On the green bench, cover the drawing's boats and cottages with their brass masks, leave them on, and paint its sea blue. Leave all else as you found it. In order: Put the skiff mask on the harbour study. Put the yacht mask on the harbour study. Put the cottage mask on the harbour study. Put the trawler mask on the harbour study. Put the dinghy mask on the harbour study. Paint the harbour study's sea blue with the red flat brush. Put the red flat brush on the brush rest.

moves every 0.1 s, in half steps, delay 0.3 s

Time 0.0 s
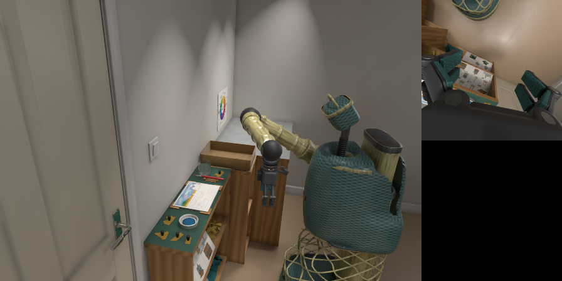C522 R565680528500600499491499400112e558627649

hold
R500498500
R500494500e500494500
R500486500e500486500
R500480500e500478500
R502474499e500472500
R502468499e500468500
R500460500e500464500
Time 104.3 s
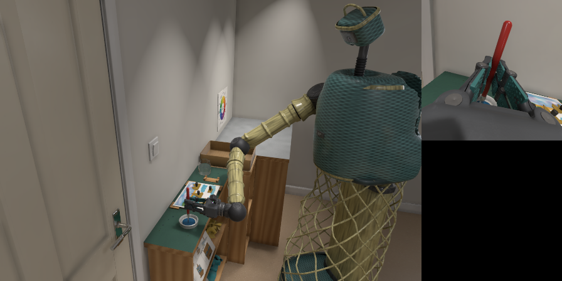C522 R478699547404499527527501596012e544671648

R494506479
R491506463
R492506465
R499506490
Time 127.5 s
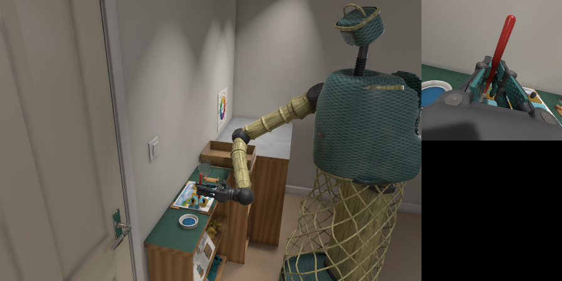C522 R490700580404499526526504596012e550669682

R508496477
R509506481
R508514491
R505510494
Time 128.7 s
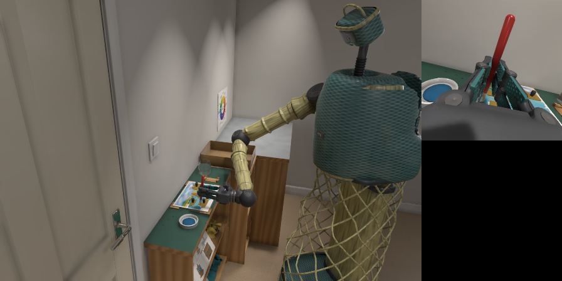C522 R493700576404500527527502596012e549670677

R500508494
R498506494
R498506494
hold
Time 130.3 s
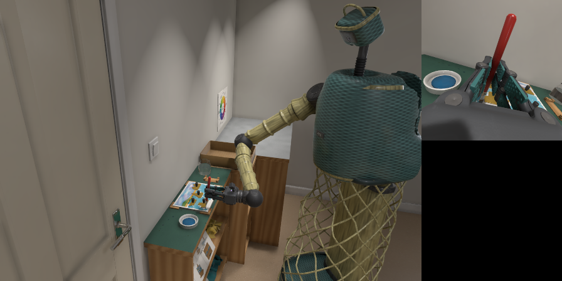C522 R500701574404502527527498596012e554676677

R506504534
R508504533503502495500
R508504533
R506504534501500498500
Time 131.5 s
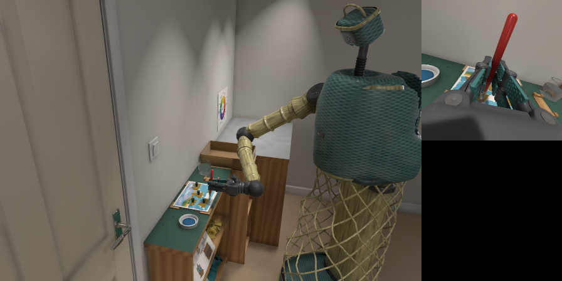C522 R505701594404506526526500596012e558672697

R508502533
R507502531
R507502531
R509502531
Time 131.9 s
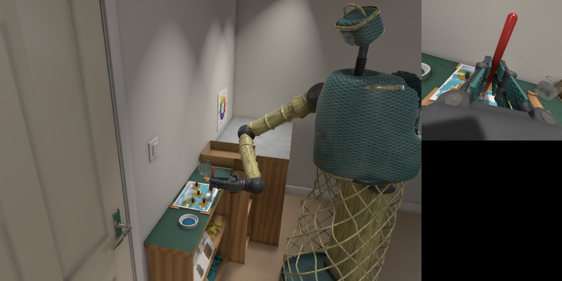C522 R506701599404506527527499596012e561671701

R509502531
R509502531
R509502531
R509502531
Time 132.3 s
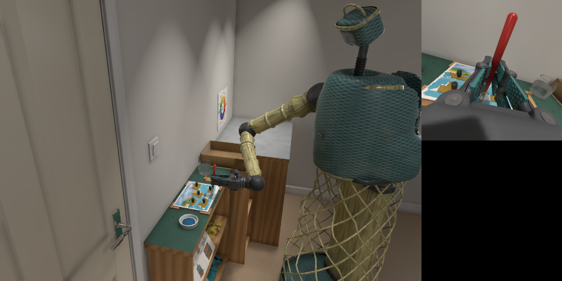C522 R508701606404506526526500596012e563668707

R509502531
R507500531
R509500529
R509500531e518494526
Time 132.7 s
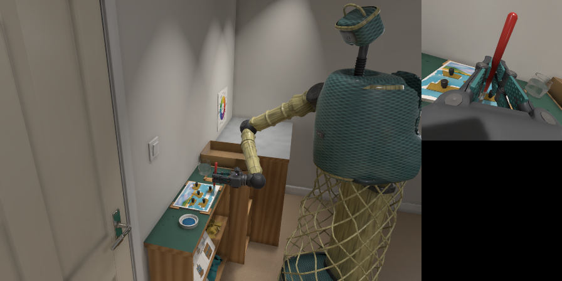C522 R510701613404506526526500596012e565666713

R509500531
R509500529
R509500529
R509500529
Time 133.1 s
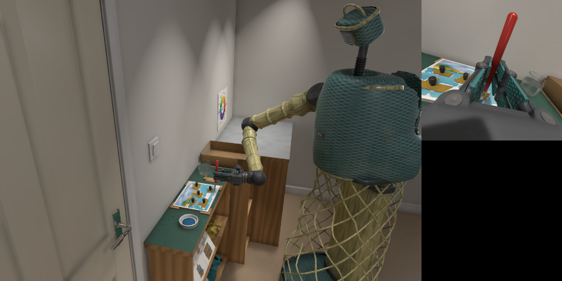C522 R512701619404507527527499596012e568663719

R509500531496500501500
R509500529492500502500
R506500519
R502498508
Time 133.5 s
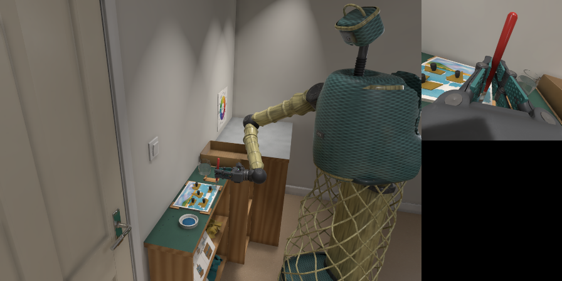C522 R514701627404506526526501596012e572660726

R501498502
hold
hold
R499486496502500499500
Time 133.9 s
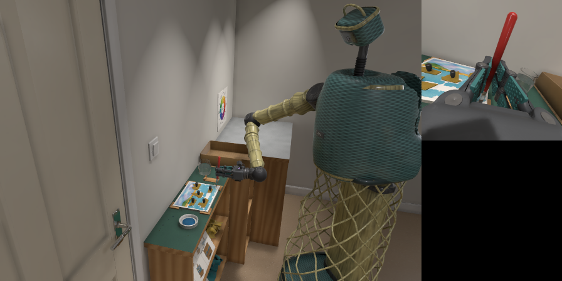C522 R515701630404506526527503596012e574658729

R498470494505500496500
R499450496
R497436503
R493444519e507472525
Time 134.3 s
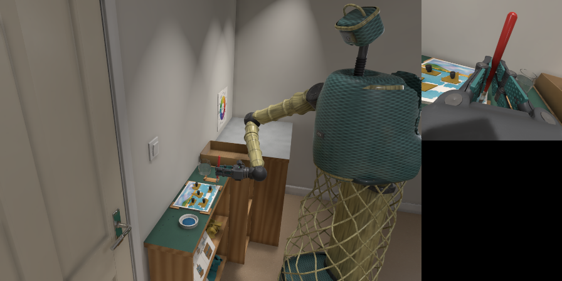C522 R514699629404507526526501596012e573658729

R487458535
R477470563
R468474582
R467476591
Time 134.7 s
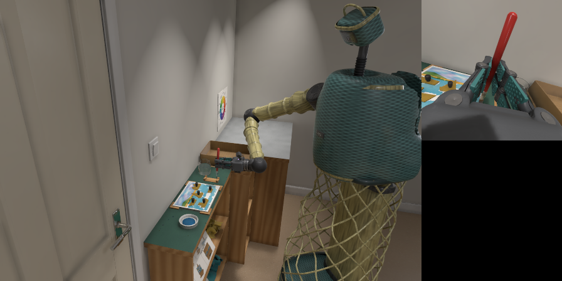C522 R513687632404508527527500596012e573652732

R466476596
R464478598e555432559
R464482598e557438552
R468490591500500500500
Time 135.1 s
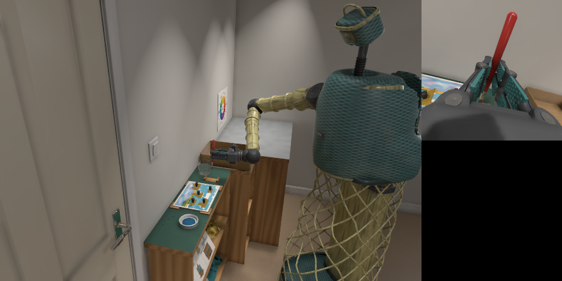C522 R506682650404507526526500596012e580639745

R471500579
R479518556
R487536535
R494556516
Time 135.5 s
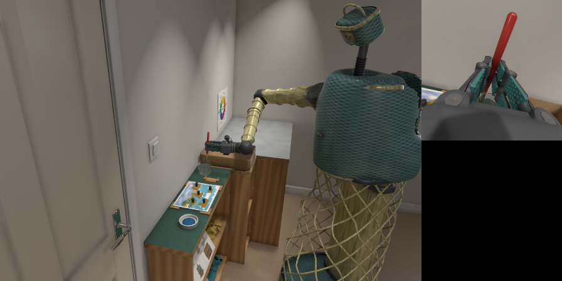C522 R498679671404507527527500596012e591625757

R499568504
R499558498
R501534498
R502504499
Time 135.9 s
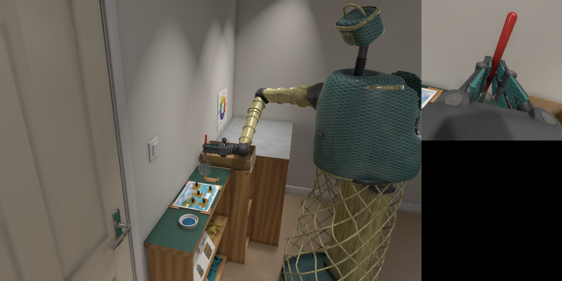C522 R496689678404507526526500596012e594623758

R502476499500500500500
R501448498e514480513
R501432498e517474514
R499436490e512476513
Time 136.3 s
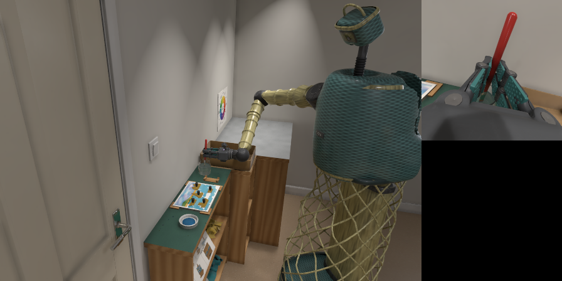C522 R495694678404507527527500596012e592627756

R497450482
R494472460
R491490436
R490502415
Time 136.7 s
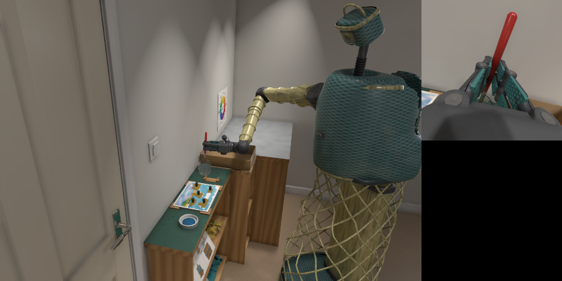C522 R495680676404507527527500596012e594621759

R488508401
R486510396e435568436
R488510395e441568434
R488512395
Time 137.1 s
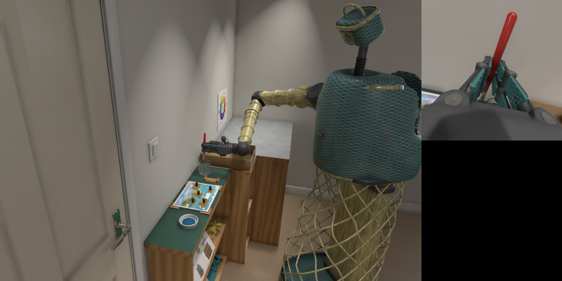C522 R494679662404507527527500596012e587627753

R485512394
R488512395
R488512395
R488512395e452550414
